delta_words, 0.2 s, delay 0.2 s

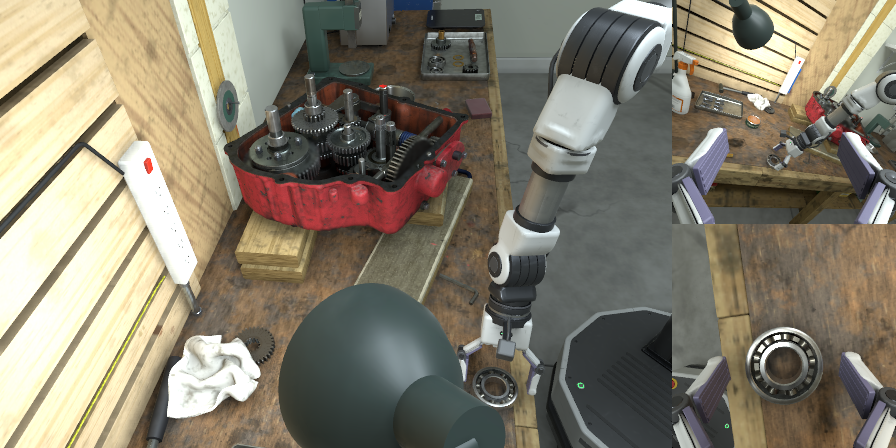R 198 789 427, -12 90 -42, -96 0 27, 96. L 501 370 133, -91 7 41, 35 -40 85, 96. Camera 817, -6 68 73, 100 9 0

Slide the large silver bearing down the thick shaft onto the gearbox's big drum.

R left 1 down 11 near 1 tipaway 0 L right 0 tipaway 0
